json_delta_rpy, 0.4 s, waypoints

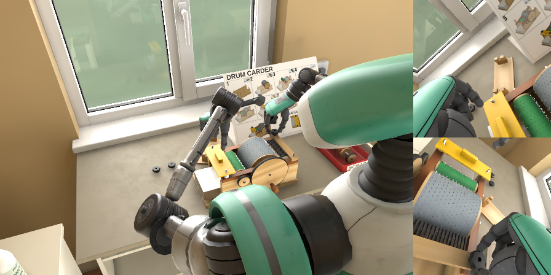R 605 -161 987, 1 -2 -100, 25 97 -1, 12, tips 12 28 125, 17 65 125, 7 45 70, -9 41 63, -22 40 56. L 543 72 1053, -1 3 -100, -100 -1 1, 35, tips 15 -12 124, 15 -81 125, 7 -43 74, -10 -41 66, -21 -39 60. Base. Camera -215 331 1655, 77 -22 -59, -31 -95 -5

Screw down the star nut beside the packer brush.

{"right": {"position": {"x": -0.6, "y": 0.3, "z": 0.7}, "rotation": {"roll": 0.5, "pitch": 0.4, "yaw": -0.1}, "grip": 0.19, "thumb": {"thumb_x": 4.7, "thumb_y": -4.3, "thumb_z": 0.0}, "index": {"index_x": -2.6, "index_y": 5.4, "index_z": 0.2}, "middle": {"middle_x": 0.0, "middle_y": -0.1, "middle_z": -0.9}, "ring": {"ring_x": 0.0, "ring_y": 0.0, "ring_z": 0.1}, "little": {"little_x": 0.8, "little_y": 0.2, "little_z": -0.9}}, "left": {"position": {"x": -0.5, "y": 0.2, "z": -0.7}, "rotation": {"roll": -0.5, "pitch": -0.5, "yaw": -0.1}, "grip": 0.37, "thumb": {"thumb_x": 0.2, "thumb_y": -0.4, "thumb_z": 0.0}, "index": {"index_x": 0.1, "index_y": 0.5, "index_z": 0.0}, "middle": {"middle_x": 0.0, "middle_y": 0.0, "middle_z": 0.1}, "ring": {"ring_x": -0.1, "ring_y": -0.2, "ring_z": -0.7}, "little": {"little_x": -0.6, "little_y": -0.6, "little_z": -0.9}}, "base": {"forward": 0.0, "left": -0.1, "turn_left": 0.0}}
